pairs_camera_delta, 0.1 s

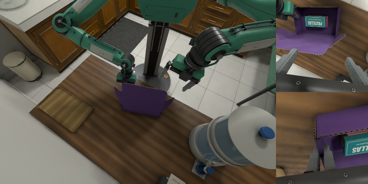R -78 -8 832, -10 75 66, 98 19 -8, 9. L 148 -41 543, -30 46 84, 90 44 8, 106. Base. Camera 806, 3 -46 -89

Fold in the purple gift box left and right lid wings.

R: position x=-13 y=+14 z=-8 rotation rx=+0.0 ry=+0.2 rz=+0.4 grip=+31 | L: position x=-10 y=-4 z=+4 rotation rx=+0.0 ry=-0.1 rz=-0.2 | base forward=+0 left=+0 turn_left=+0.0
